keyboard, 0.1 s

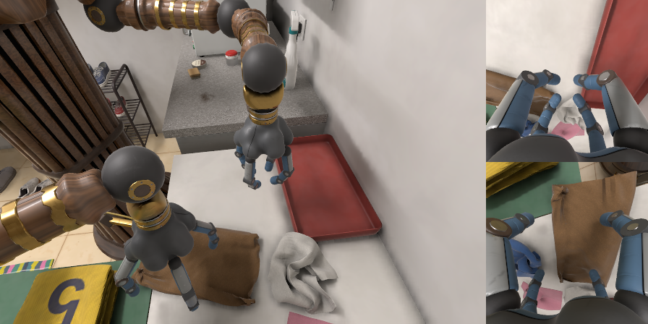R -178 521 172, -4 99 -12, 83 10 55, 164, tips 0 -92 179, 92 0 179, 0 92 179, -92 0 179. L 30 465 381, 1 100 -3, 53 2 85, 43, tips 0 31 179, 32 0 179, 0 -31 179, -32 0 179. Base. Camera 1419, -4 74 68, 100 5 0

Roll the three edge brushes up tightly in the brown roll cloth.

R> d2 f1 w1 L> d1 r1 w6 q1
